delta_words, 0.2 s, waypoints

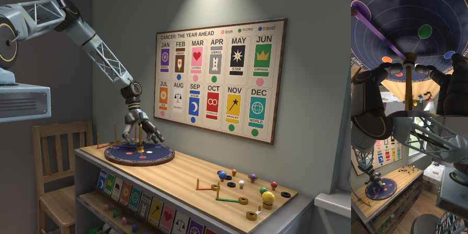R -160 357 1265, 22 94 -26, 81 -3 59, 28, tips 0 -28 157, 30 109 169, 0 23 160, -30 111 168. Camera 1301, 1 16 99, 100 -5 0

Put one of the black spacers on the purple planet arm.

R left 6 up 33 away 7 tipaway 0 open 8t500497501i500511492m500506500r500510493
